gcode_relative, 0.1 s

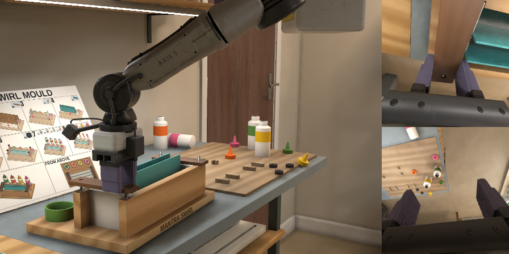R 250 -500 516, 0 0 -100, -49 -87 0, 94. L 479 552 126, 0 0 -100, -42 -91 0, 37. Base. Camera 307 1485 388, 4 -99 -16, -100 -4 0

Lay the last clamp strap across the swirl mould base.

T2 G91 G1 X-0.2 Y-0.2 Z-2.4 A0.0 B0.0 C0.0 S28.2
